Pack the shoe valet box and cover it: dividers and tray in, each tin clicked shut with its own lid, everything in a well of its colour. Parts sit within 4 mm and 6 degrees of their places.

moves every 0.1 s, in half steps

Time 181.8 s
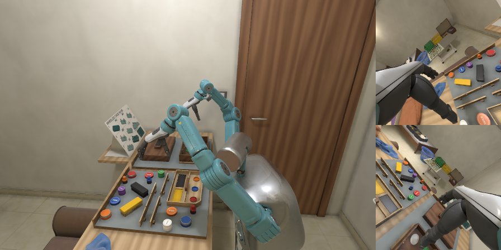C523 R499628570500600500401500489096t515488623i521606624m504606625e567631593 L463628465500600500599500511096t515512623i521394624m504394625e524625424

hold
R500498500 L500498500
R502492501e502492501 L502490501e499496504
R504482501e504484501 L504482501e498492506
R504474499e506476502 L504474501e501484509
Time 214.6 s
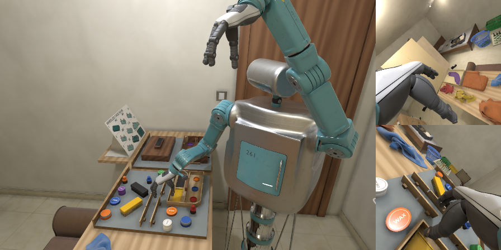C523 R469693477499600500400499491069t515505624i524589626m506589626e525661544 L522521391487598485564520574096t515512623i521394624m504394625e589534421

R551510425498486499500
R540510444500488500500
R523508470
hold
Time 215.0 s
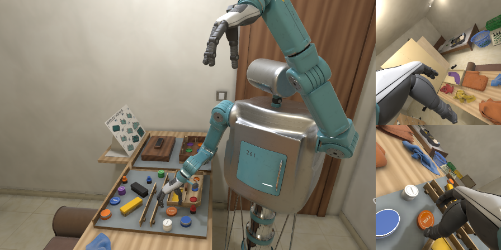C523 R478695464499600500401499483069t515505624i524589626m506589626e526664536 L522521391487598485564519574096t515512623i521394624m504394625e589534421

hold
R500500500
R500504500t500504500i500499499m500497499
R500524500t500506500i500497499m500495499
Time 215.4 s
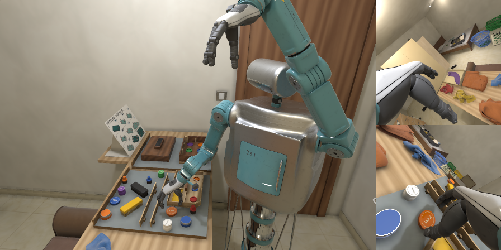C523 R478696464499600500401499483067t515506624i524588625m506587625e526664536 L522521391487598485564519574096t515512623i521394624m504394625e589534421

R499546502499500497500t500506500i500496500
R501550503t500505500i500494500m500495500
R499538502t500505500i500494500m500495500
R500520500i500495500m500495500
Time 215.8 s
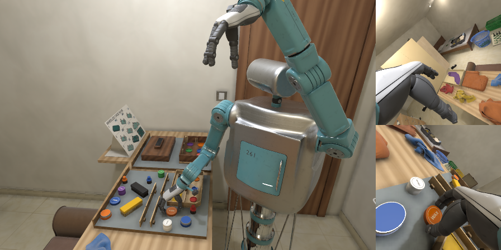C523 R478705465501600500401500483054t515513624i524582625m506581625e529664537 L522521391487598485564519574096t515512623i521394624m504394625e589534421

Rt500504500i500495500m500495500
Rt500504500i500495500m500495500
Rt500499500i500495500m500501500
Rt499500500i500500501m500500501
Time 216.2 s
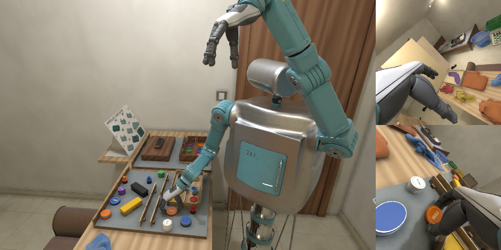C523 R478705464500600500401500483051t515513624i524578625m506579625e529664537 L522521391487598485564519574096t515512623i521394624m504394625e589534421

Rt500508499i500498500m500497499
Rt501516498i499495499m500493498
Rt502520497i499491499m500491498
Ri499492499
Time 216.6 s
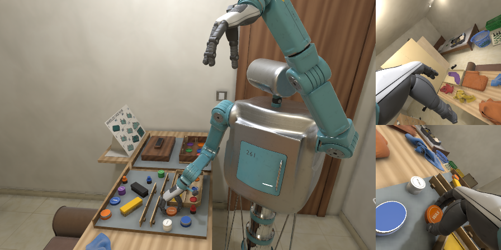C523 R478705464500600500401500483047t515516624i524577625m506578625e529664537 L522521391487598485564519574096t515512623i521394624m504394625e589534421

Rt501519497i499490499m500490498
hold
R500494500
R500488500
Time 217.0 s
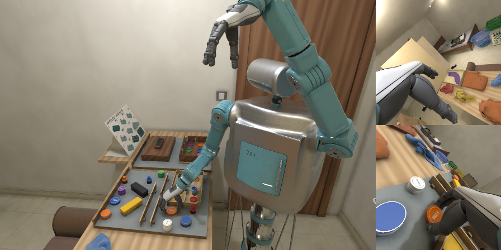C523 R478705465500600500401500483047t515516624i524577625m507578625e529664537 L522521391487598485564519574096t515512623i521394624m504394625e589534421

R500480500
R500474500
R500464500
R500456500
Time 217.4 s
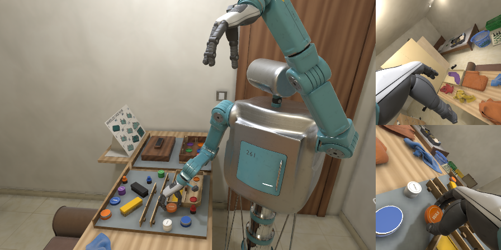C523 R478698465500600500401500483047t515515624i524577625m507578625e528664537 L522521391487598485564519574096t515512623i521394624m504394625e589534421

R500454500e480498495
R500458500
R498474499
R498490499
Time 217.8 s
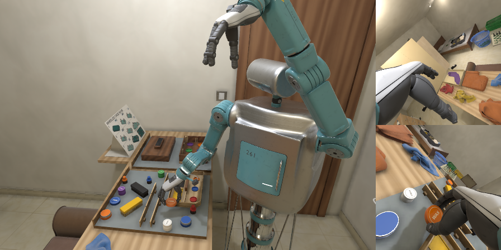C523 R478691465500600499401500483047t515515624i524577625m507578625e525664536 L522521391487598485564520574096t515512623i521394624m504394625e588534422

hold
hold
B500500501
B500500510
B500500526
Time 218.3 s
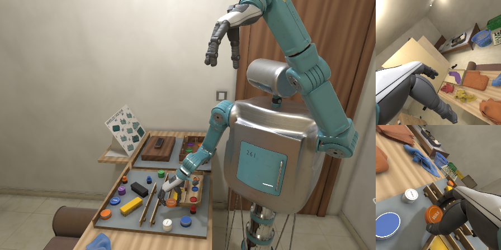C523 R478691462500600500402500481047t515515624i524577625m507578625e524664535 L523521390487598485562520576096t515512623i521394624m504394625e589534422

B499499543
B499499555
B499499562
B499499563
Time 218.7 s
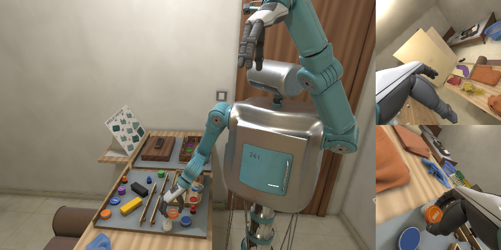C523 R482691443500600500406500465047t515515624i524577625m507578625e516664524 L539521379490598483549520585096t515512623i521394624m504394625e598534422

B499499557
B499500545
B500500528
B500500511
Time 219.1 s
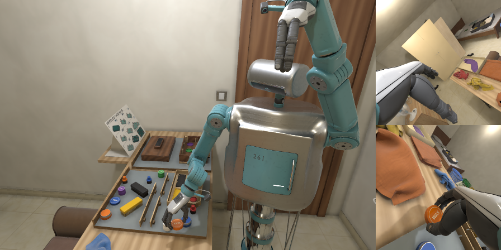C523 R487691431500600500411500454047t515515624i524577625m507578625e510664513 L552521374492598482538520590096t515512623i521394624m504394625e605534424

hold
hold
hold
hold
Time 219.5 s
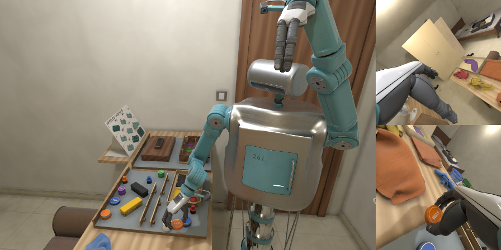C523 R487691431501600500411500454047t515515624i524577625m507578625e510664513 L551521374492598482538520590096t515512623i521394624m504394625e605534424

hold
hold
R496500499
R475500493500494500500
R449502489500486500500
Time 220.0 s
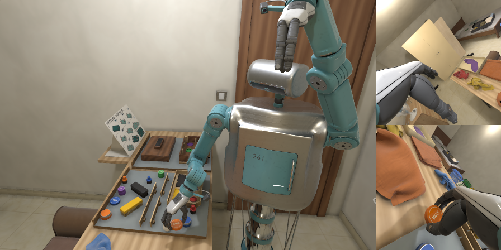C523 R485691430500600500412500452047t515515624i524577625m507578625e508663513 L551521374492598482538520590096t515512623i521394624m504394625e605534424

R424504487500478500500
R408504485500474500500
R400502489500472500500
R400502495500470500500
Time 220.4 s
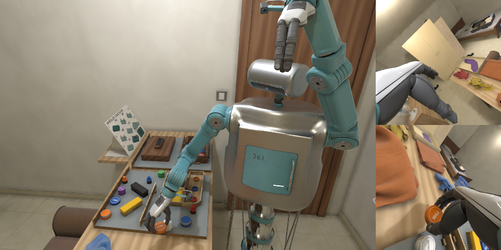C523 R467692427501600501422501437047t515515624i524577625m507578625e496657514 L551521374492598482538520590096t515512623i521394624m504394625e605534424

R400500501500470500500
R400500508497470501500
R402498515497468501500
R404496522500468500500
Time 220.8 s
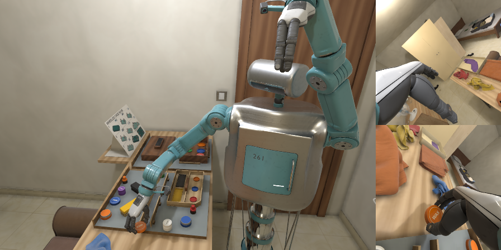C523 R445692429501600500439501421047t515515624i524577625m507578625e484646517 L551521374492598482538520590096t515512623i521394624m504394625e605534424

R405492529500468500500
R407490536500470500500
R411486543500470500500
R415482549499470502500
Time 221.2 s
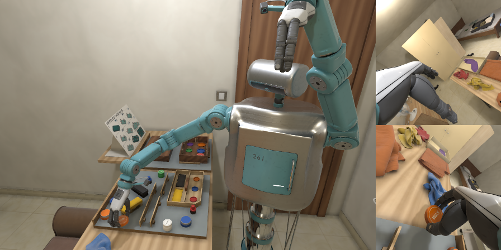C523 R425690436501600501458501409047t515515624i524577625m507578625e474635517 L551521374492598482538520590096t515512623i521394624m504394625e605534424

R420478553499470502500
R425478559500470500500
R425474563502472501500
R431474565502474501500
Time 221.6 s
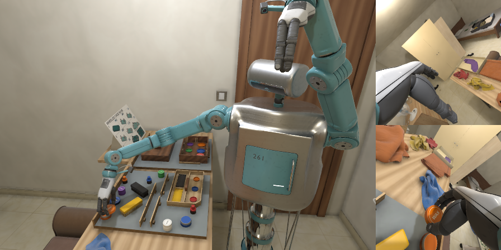C523 R409685449500600500478500402047t515515624i524577625m507578625e469629512 L551521374492598482538520590096t515512623i521394624m504394625e605534424

R444476559502476501500
R458484547502482501500
R478492526502490501500
R492498510
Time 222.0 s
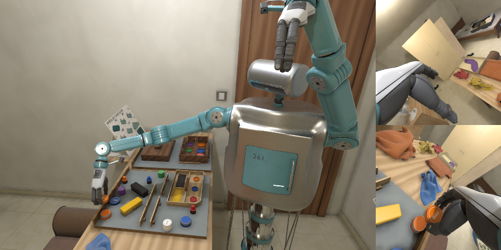C523 R399681458500600500491500400047t515515624i524577625m507578625e465623503 L551521374492598482538520590096t515512623i521394624m504394625e605534424

hold
hold
L500502500
R500512500e501516496 L499512497e502512488
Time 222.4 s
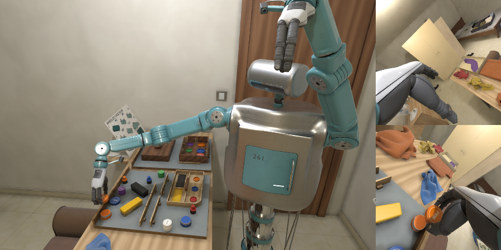C523 R399681459500600501491501400047t515515624i524577625m507578625e465623503 L551521374492598482538519590096t515512623i521394624m504394625e605534424

R500528500e503540492 L499528497e504532476
R501544498t502519497m499491499e503556491 L499544497e504550459
R501548498e503558492 L501548498e500558456
R500542500e502556494 L503544499e494554475
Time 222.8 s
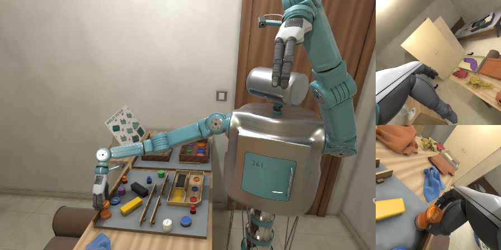C523 R399690458500600501491501400047t516516624i524577626m506578626e465633501 L551530373492598482538520590096t515512623i521394624m504394625e606544416

R500530500e502546494 L503530503e492538497
R499512502e502526494 Le494518506
L501500504
hold
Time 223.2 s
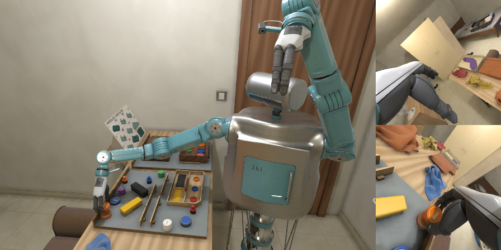C523 R399693459500600501491501400047t516515624i524577626m506578626e466640500 L551532374492598482538520590096t515512623i521394624m504394625e605549416

hold
hold
R503516499499500502500
R505528498499500504500
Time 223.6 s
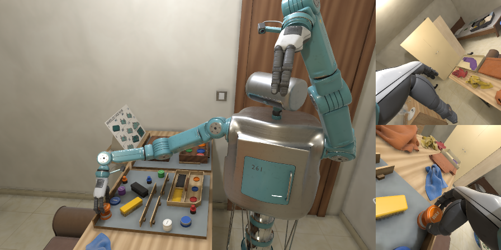C523 R400695459499600501491501400047t516515624i524577626m506578626e466640501 L551532374492598482538519590096t515512623i521394624m504394625e605549416

R503532499
R500528500
R500524500
R500520500
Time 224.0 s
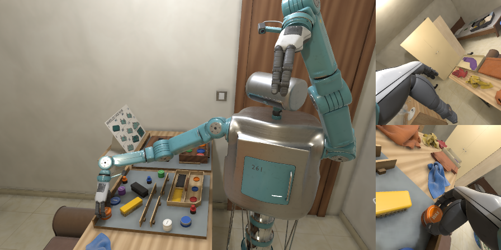C523 R400700458498600500491500400047t516515624i524577626m506578626e467642499 L551532374492598482538519590096t515512623i521394624m504394625e605549416

R500516500
R500514500
R500508500t500519497
R500504500
hold
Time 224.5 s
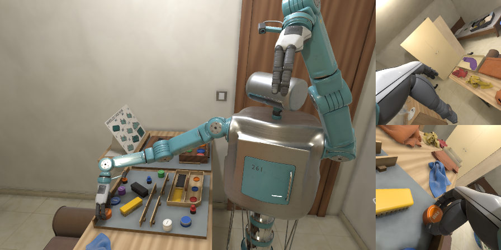C523 R400702458498600500491500400047t516516624i524577626m506578626e467643498 L551532374492598482538520590096t515512623i521394624m504394625e605549416

hold
R500502500t500510499i500495499m500495499
R500500500t500501500i500500501m500500501
R500498500t500499500i500501500m500501500
R500496500t500499500i500502500m500502500
R500486500t500498500i500502500m500502500
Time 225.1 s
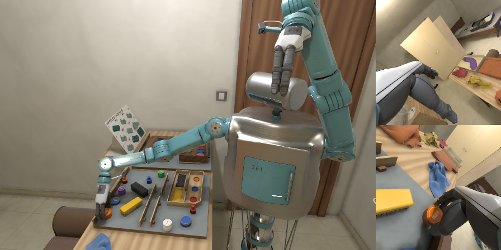C523 R400702458498600500491500400050t516513624i524579626m506579626e467643498 L551532374492598482538519590096t515512623i521394624m504394625e605549416

R500476500t500498500i500503500m500503500
R500480500t500496500i500504500m500504500
Rt499498500m500503499
hold
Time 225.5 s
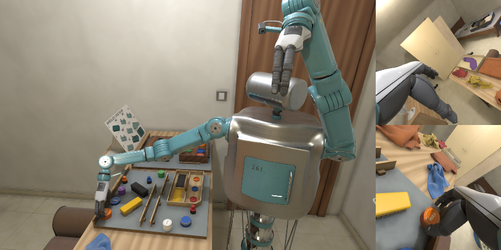C523 R400699458498600500491500400057t516511625i524582626m506583626e467642500 L551532374492598482538520590096t515512623i521394624m504394625e605549416

hold
Rt500503500i500498500m501497500
Rt500509500i500492500m501491500
Rt500512500i500488500m500488500
R498502499499500497500t500511500i500488500m500488500
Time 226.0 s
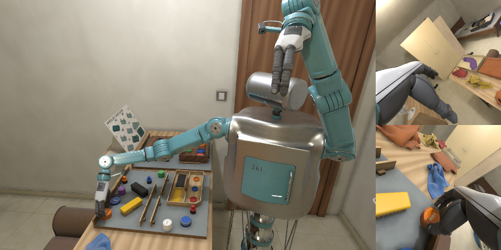C523 R400699458498600500491500400044t515517625i524576626m507576625e467642500 L551532374492598482538519590096t515512623i521394624m504394625e605549416

Rt500511500i500493500m500490500
Rt500503500i500493500m500495500
Rt500504500m500496500
R500502500t500501499i499497499
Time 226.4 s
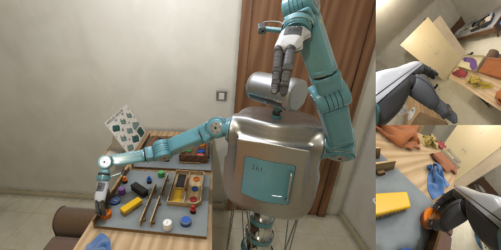C523 R400699458499600500491500400027t515525625i524567626m506567625e466641499 L551532374492598482538519590096t515512623i521394624m504394625e605549416

R500504500501500498500t500507498i499496499m500496499
R500506500t500501500i500499500m500499500
R500508500i500501500
R500512500t500498501m500502500
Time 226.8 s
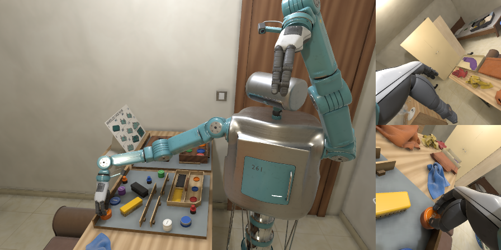C523 R400699458500600500491500400020t516529624i524564625m506565625e466641497 L551532374492598482538520590096t515512623i521394624m504394625e605549416

R500520500500500500500
R500524500t499498501
R502524501i500502501m500502501
Rm500500501
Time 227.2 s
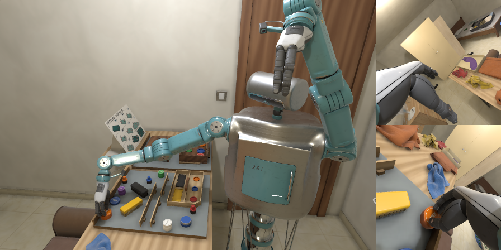C523 R399700458500600500491500400021t516529624i523565625m506566625e466640496 L552532374492598482538520590096t515512623i521394624m504394625e605549416

Rt498497501 L494502500
Ri501502501
Rt497497501
R501522503t497494501i501505501m500503500
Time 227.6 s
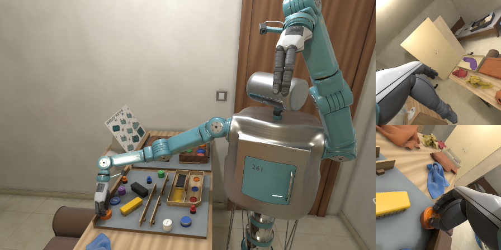C523 R399700458500600500491500400021t516529624i524565625m506566625e466640496 L552532374492598482538520590096t515512623i521394624m504394625e605549415

R501510503t497487500i501512500m500510500
R502496501t496478500i501520500m500516500
R502494501t497470499i501525499m500521499
R502494501t499481499i499516499
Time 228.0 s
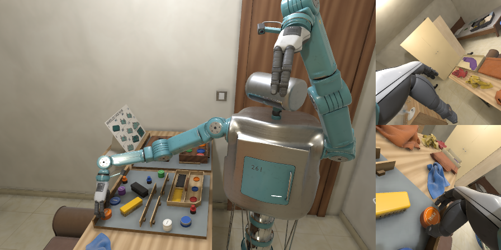C523 R400699458500600500491500400064t513506624i525586625m506584625e466641498 L551533374492598482538519590096t515512623i521394624m504394625e605549416

Rt502496500i499504500m500506500
Rt502504500i499497500m500499500
Rt502506501
Ri500498500
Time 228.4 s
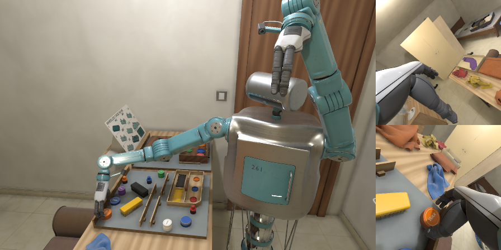C523 R400699458500600500491500400064t515507624i524586625m506586625e466641498 L551533374492598482538519590096t515512623i521394624m504394625e605549416

Rt500502500
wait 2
R500502500
R500512500
R500522500
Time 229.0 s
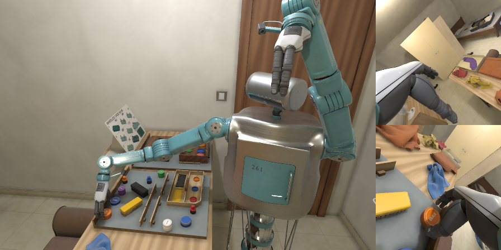C523 R400700458500600500491500400062t515508624i524586625m506586625e466641498 L551532374492598482538520590096t515512623i521394624m504394625e605549416

R500520500
R500514500
hold
hold
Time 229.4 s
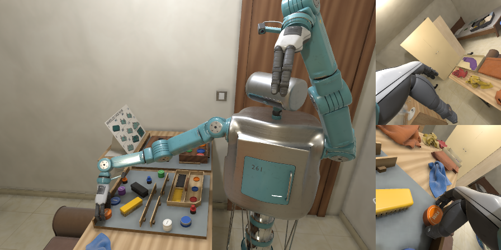C523 R400703458500600500491500400062t515508624i524586625m506586625e466641496 L551533374492598482538520590096t515512623i521394624m504394625e605549416

hold
Rt500505500i500495500m500495500
hold
Rt500505500i500495500
Rt500504500i500495500m500495500
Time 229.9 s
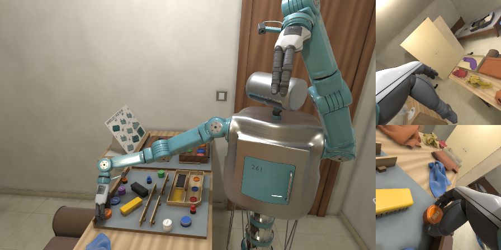C523 R400703458500600500491500400053t515513624i524581625m506581625e466641496 L551533374492598482538519590096t515512623i521394624m504394625e605549416

Rt500504500i500495500
Rt500504500i500495500m500495500
Rt500499500i500500501m500501500
Rt500507500i500498500m500498500
Rt501514498i499494499m500495499
Rt501520497i499491498m500491498
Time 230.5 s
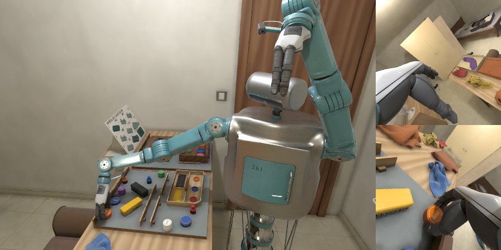C523 R400703458500600500491500400048t515515625i524577626m506579625e466641496 L551533374492598482538520590096t515512623i521394624m504394625e605549416

Rt501518497
Rt501519497i499489499m500489498
R500496500
R500486500
